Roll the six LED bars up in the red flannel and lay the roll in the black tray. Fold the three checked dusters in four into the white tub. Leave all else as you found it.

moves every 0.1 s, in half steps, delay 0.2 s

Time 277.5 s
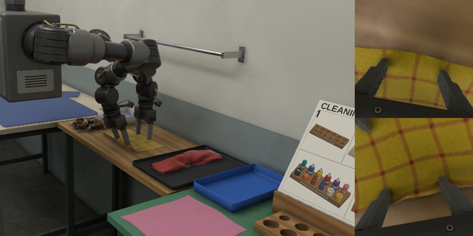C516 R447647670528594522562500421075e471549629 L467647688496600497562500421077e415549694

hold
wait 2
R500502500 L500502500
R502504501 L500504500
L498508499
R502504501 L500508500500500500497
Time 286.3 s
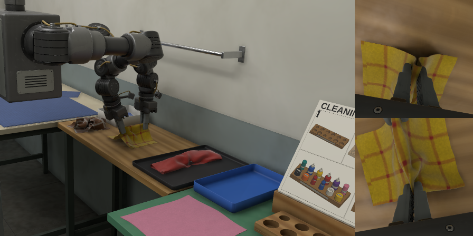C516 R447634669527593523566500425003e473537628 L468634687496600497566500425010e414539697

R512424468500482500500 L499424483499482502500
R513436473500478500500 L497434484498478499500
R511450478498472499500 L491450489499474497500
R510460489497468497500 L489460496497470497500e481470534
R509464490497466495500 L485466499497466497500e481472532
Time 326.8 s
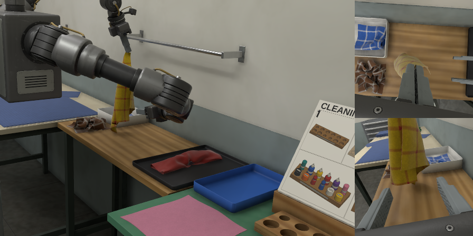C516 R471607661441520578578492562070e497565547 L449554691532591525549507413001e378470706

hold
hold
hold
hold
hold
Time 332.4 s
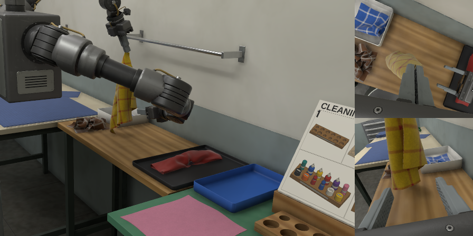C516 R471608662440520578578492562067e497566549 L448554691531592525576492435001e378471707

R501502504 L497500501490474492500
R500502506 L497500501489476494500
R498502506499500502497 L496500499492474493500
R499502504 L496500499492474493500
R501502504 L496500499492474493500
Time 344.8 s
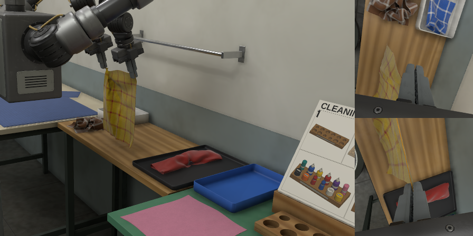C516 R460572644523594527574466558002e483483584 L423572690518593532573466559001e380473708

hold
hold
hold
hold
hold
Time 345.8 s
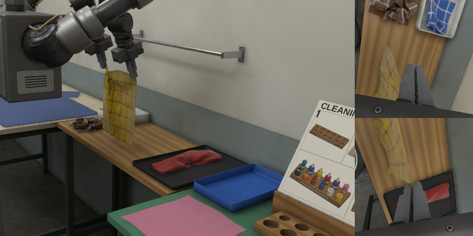C516 R460572644523594527574466558002e483483584 L423572690518593532573466559001e380473708

hold
hold
hold
hold
hold
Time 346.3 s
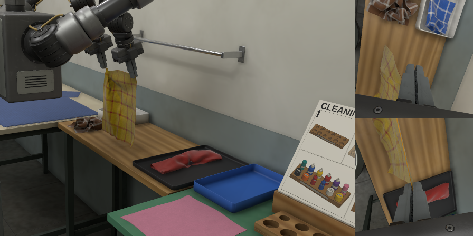C516 R460572644523594527574466558002e483483584 L423572690518593532573466559001e380473708

hold
hold
R504502501 L503502503503500503500
R506504506500498500500 L507504504506498506500
R511510510 L514510509510496509500
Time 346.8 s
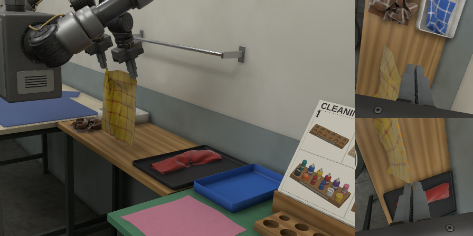C516 R460572644523594527574466558002e483483584 L423572690517593533573466559001e380473707

R515516511 L517516512513494511500
R518520514 L518520514513494511500e538506454
R520520515 L518522514512494508500e533500450
R518524514 L518522514507496504500e526506466
R517528514 L518526514e523516488
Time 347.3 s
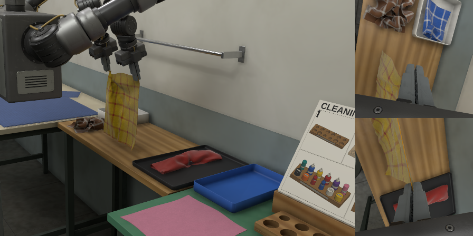C516 R464575647522594527573466559002e485488586 L427576693508591542574466558001e388474699

R518532516 L518532516
R519534519 L521534519
R525536521 L525538521
R529538522 L529538522503500499500e524542516
R532540523503500499500 L532540525
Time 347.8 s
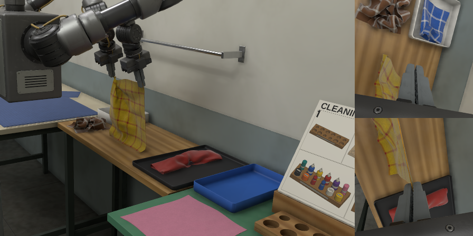C516 R468583651522594527573466559002e488495589 L432583697507590543574466559001e393480699

R534542526 L533542528
R535540528 L535542528501500498500
R535542528 L535542528501500496500
R533542528501500498500 L534540526
R533540528503500497500 L534540526
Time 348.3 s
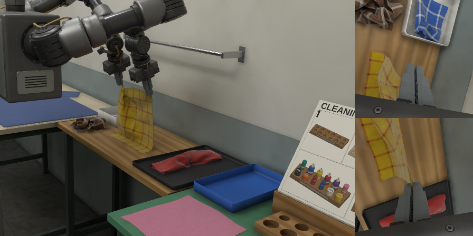C516 R477593657522594527573465558002e491504591 L440593703508590544573465558001e399491702

R531540527 L534542526
R534542526 L533542528
R534542526 L532542525503500499500
R534542526 L532542525e516548509
R532540525501500498500 L532540525e513556517
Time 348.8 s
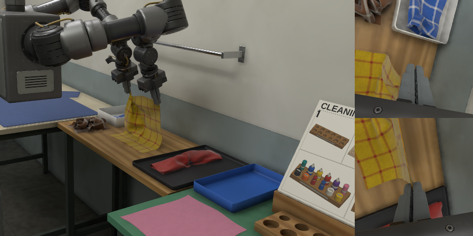C516 R485603664523593528573464558002e493514594 L448603709509589544573464558001e404501703

R530540524 L532538525501500498500e510558522
R523532520 L525532521
R517522514503500499500 L516524516
R508510507 L508512507
hold
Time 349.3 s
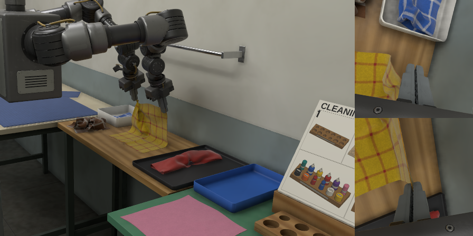C516 R491612669524593528573463558002e493521597 L455612715509589545573463558001e407512706

hold
hold
hold
hold
hold
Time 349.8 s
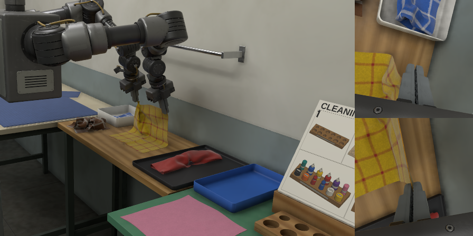C516 R492612669524593529573463558002e494521597 L455612715510589545573463558001e407513706

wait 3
R496504494501500498500 L494504494501500498500
R490510486501500496500 L486512485501500496500
R483520475504500495500 L479520474502500492500
R476528469504500493500 L473528468503500490500
R474532464504500493500 L471532465503502490500
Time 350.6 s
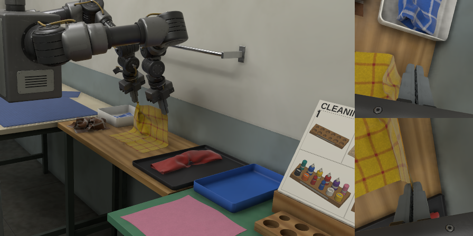C516 R490613668526592530572461557002e494522596 L454614713511588545572461557001e407513706

R473534466504500493500e504516495 L471534465504502493500
R473536466504500493500 L471534465504500493500
R473536466504500493500 L471536465504500493500
R473536466506500494500 L473538466504500493500
R473538466507500492500 L474538469504502493500e519532473
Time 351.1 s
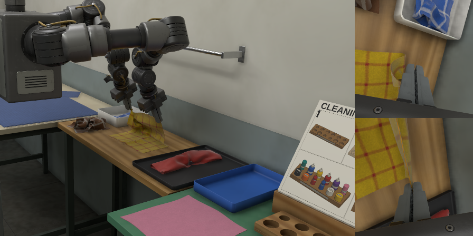C516 R484622660531589533570455556002e495527595 L447621705518586548570455556001e409519704

R474538469504500493500 L474538470502500492500e516528476
R476538471504500493500 L476538471502502492500
R475540473504500493500 L475542473502502492500
R476540476504500493500 L477540474502502492500
R478540476504498495500 L476540476502500492500
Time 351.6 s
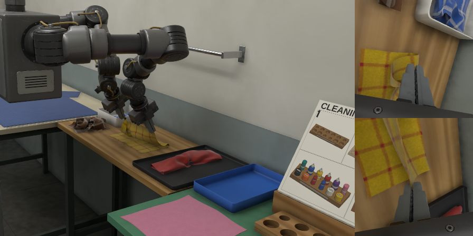C516 R478631652536586537567449553002e495536596 L441631698524583550567449553001e413527698

R480538479504500495500 L478538478502502492500
R482536479504500495500 L481536481502502494500
R482532484504500495500 L483534482502502494500
R484532484504500495500e497548497 L486532485502500494500
R485530487e498554487 L485528487502500494500
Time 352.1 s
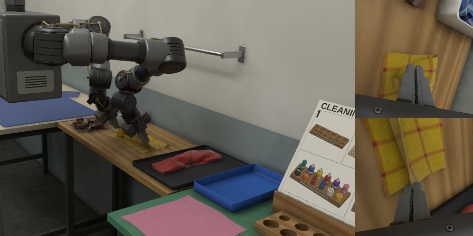C516 R473640647539583540565444552002e494546598 L436640692529581551565444551001e416537693

R491522489503500497500 L489522490
R496514494 L494514494501502498500
R497506497 L497508497
hold
hold
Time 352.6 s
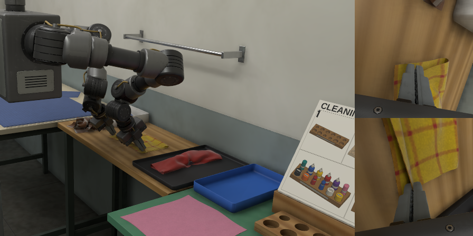C516 R471645644541581542563441551002e493554596 L434645690532579552563441550001e417542690

hold
L500500500
R502498501 L499498502
R505490504499500502500 L503490505499500502500
R510478509497500503500 L510478509497500503500
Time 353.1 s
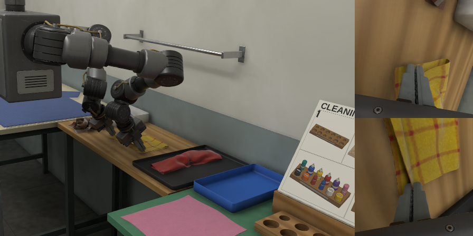C516 R471645644541581542563441551002e493554596 L434645690532579552563441550001e417542690

R516464516496500505500 L515462518496498505500e491450529
R520452523496500507500 L520452523494498506500e486440536
R525446527496500507500 L524446529494500506500e482436543
R525448527494500506500 L524448529492502506500e475440551
R527444532494500506500 L527444532490502505500e470436553
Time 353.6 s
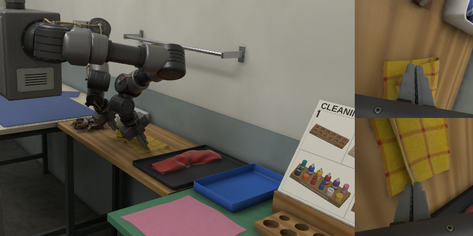C516 R474638648538583540565445552002e495545595 L437638693529582550565445552001e414532697

R525448533494500506500 L526448531490502505500
R527450534496500507500 L527450532492502504500
R529450535496500507500 L529450533492502504500
R533452536496500507500 L533452536492502504500e465474550
R534454536496500507500 L534454538492502504500e461484555
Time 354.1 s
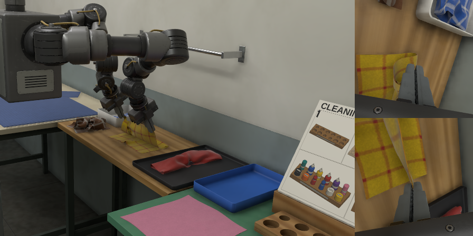C516 R481625656533587536569452555002e496533594 L444624702526586543568452555001e407519708

R536460539496500507500 L535460541492502504500e467488544
R538470540494500504500 L537470541493502502500e476488530
R543480541497500503500 L543482541494502500500e482492522
R546490545497500503500 L546490545494502500500
R547498543 L547498543494504498500
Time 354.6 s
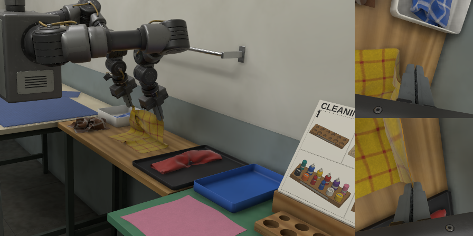C516 R489616664529590532571457557002e496527594 L451616710524589538571457556001e400516717

R544506540 L544506540494504498500
R539522534 L541522534495502496500e497542516
R536538531503500499500 L537536529497502495500e499554515
R534552526 L533552528
R532558523 L531558527499502496500
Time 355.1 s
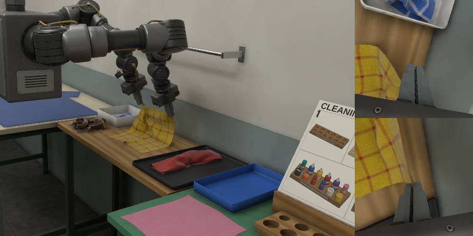C516 R499618674528591531571459557002e494530599 L462618719526591533571459557001e399522721

R529558522503500497500 L529558522500502494500
R527556521504500495500 L527556521499502491500
R525556521 L525556519
R522554518503500497500e492528510 L522554518500502494500e500560500
R517546514503500497500e489532515 L517544512e500552500
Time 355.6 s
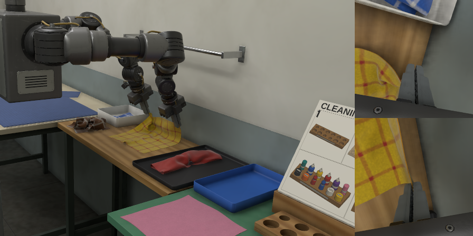C516 R507632679530590533570456556002e492541603 L469632725531590532570456556001e400535721

R512532508 L510532509499502496500
R504514506 L507514504
L502506501501500498500
hold
L498500499
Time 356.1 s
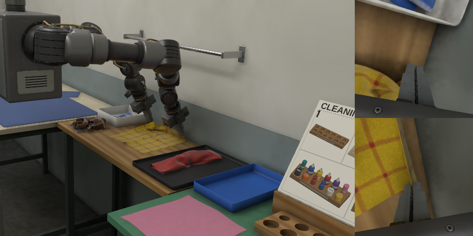C516 R510640682531589534570454555002e490546605 L473640728533589531570455555001e400543721

hold
hold
hold
hold
hold
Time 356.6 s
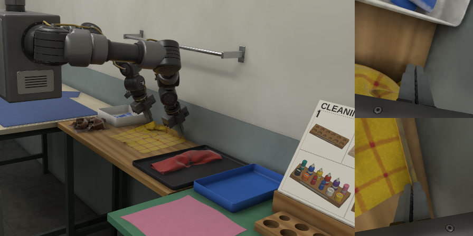C516 R510640682531589534570454555002e490546605 L472640728533589531570454555001e400543721

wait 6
R500500500500500500513 L500500500500500500514
hold
hold
hold
R500500500500500500515 L500500500500500500515
hold
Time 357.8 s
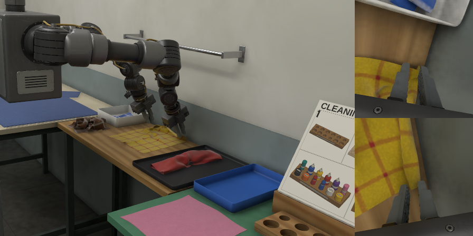C516 R510640682531589534570454555015e490546605 L472640728533589531570454555015e400543721

hold
hold
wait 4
R498486499497500501500 L499488497497500501500
R497474497497500503504 L497478497495502503504
R495462496494500506500 L496468494490502505500
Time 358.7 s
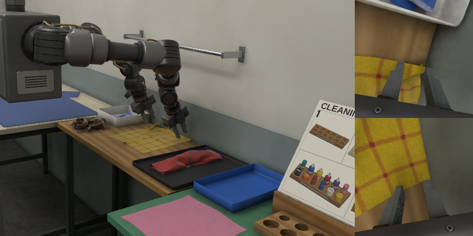C516 R510640682531589534570455556030e490545605 L472640728533589531570455556030e400543721

R490464491491500510511 L490468491487502506510
R485474489489500515500 L485478482482500511500
R476490484486498518506 L477492474479500514507
R469498477485496520500 L471498465476500515500
R464502474484496522505 L466500462478500516505
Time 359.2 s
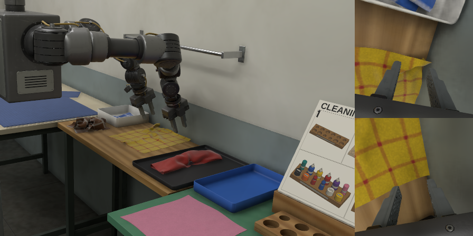C516 R507633680522594527573466559047e490540606 L470634724527594520573467560047e398538723

R463504471484496522500 L463500459478498516500
R464506474485496520500 L465502459481498515500
R469512477486496517500 L472510464481496513500e500504500
R473522479488496517503 L475520467484496512503e505512497
R475534481489496515500 L478532470484496512500e506522494
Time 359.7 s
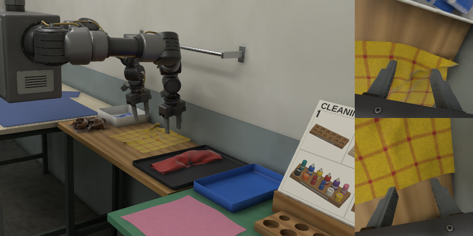C516 R499634674505599516575486564052e490539608 L462634715516599504575486565052e397538724

R478542482489496515500 L480540472484498512500e507528492
R485536489492496512500 L486536479489498509500e508526490
R490528492495498509500 L492526487492498506500
R493514496 L496514492
hold
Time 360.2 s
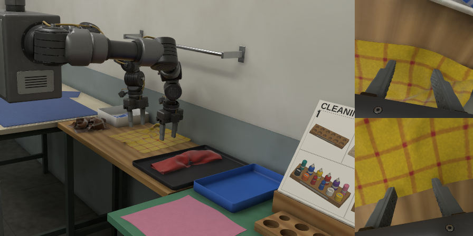C516 R494642670494599508574499567055e487545611 L458642710508599493574499567055e399544723

hold
R500500500
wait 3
R500504500 L498504499
R500508500 L497510501
R500516500 L497518503
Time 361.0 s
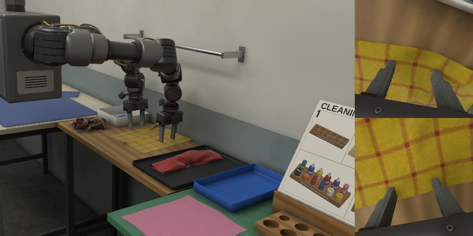C516 R494643670493599508574500567055e487545611 L458643709507599492574500568055e399544722

R500520500 L497520503
R500518500 L497518501
R499512502500498500500 L497512501
L499506502
hold
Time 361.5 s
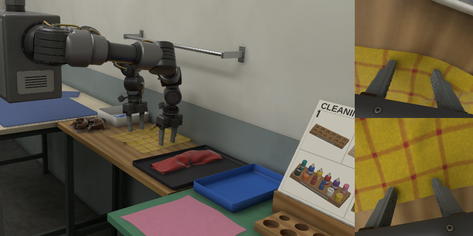C516 R494647670493599508574500568055e486548612 L457647710507599492574500568055e398547722

R500500500
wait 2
R500502500 L498502499
R500504500 L498504499
R498506499 L500506500
R497506501 L503508499
R498508499 L501508498
